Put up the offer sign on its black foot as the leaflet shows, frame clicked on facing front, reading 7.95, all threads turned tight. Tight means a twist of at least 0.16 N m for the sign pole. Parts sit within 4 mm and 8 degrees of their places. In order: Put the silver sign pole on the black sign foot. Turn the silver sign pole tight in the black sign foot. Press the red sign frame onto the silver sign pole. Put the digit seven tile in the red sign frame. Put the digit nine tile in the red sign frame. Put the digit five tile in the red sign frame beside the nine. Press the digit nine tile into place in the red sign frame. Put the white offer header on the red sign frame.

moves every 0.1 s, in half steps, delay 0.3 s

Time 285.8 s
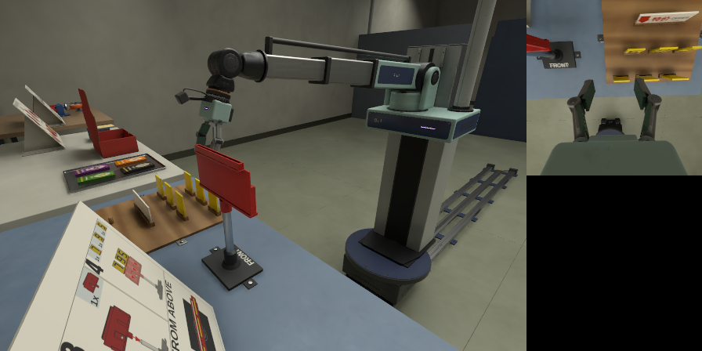C522 R458555425476595480437500577065e496503448

R417562632523500473500
R429584614518500480500
R445606588
R462608558506500495500
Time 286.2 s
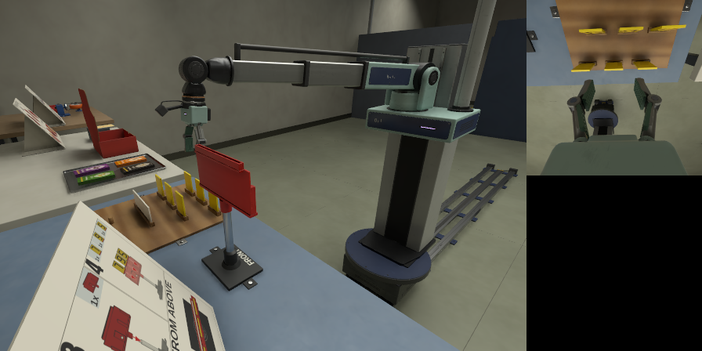C522 R444561448493600494437500577065e473506461

R481598530
R492570512
R499540504
hold
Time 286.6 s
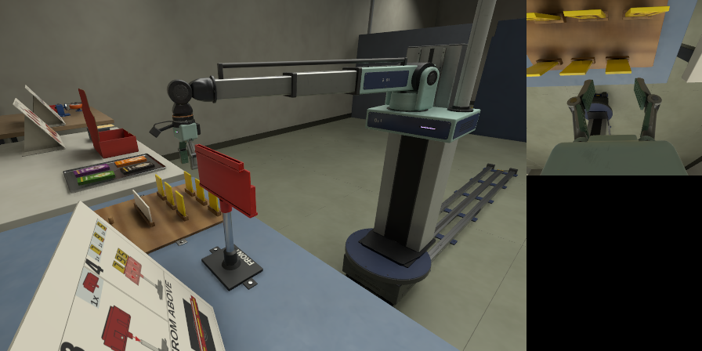C522 R435578462500600500437500577065e459519471

hold
hold
hold
R500500500500500500460
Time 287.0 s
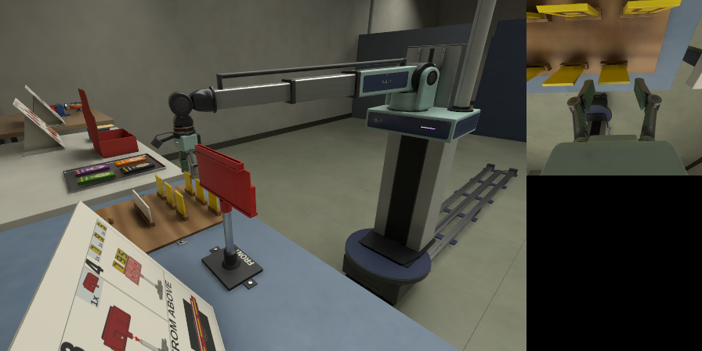C522 R435585463500600500437500577065e458527472

R500500500500500500460
R500500500500500500460
R500500500500500500460
R500500500500500500460
R500500500500500500490
R500486500500500500490
